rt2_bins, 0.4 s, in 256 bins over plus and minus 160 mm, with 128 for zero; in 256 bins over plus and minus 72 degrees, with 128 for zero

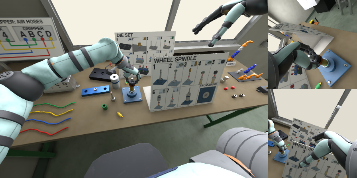R 378 -312 386, 12 46 -88, 97 -25 0, 81, tips 13 -10 103, 18 89 104, 3 90 105. L 470 -115 129, 0 1 -100, 21 98 1, 25, tips 12 -20 104, 20 -58 105, 6 -58 105. Base. Head -15 44. Camera 147 -23 492, 59 -19 -79, -26 -96 4

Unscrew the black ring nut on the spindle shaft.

0 128 128 128 128 128 128 0 128 128 128 128 128 128 128 128 128 127 129 128 128 127 213 224 128 125 127 128 129 127 127 129 127 128 128 128 128 128
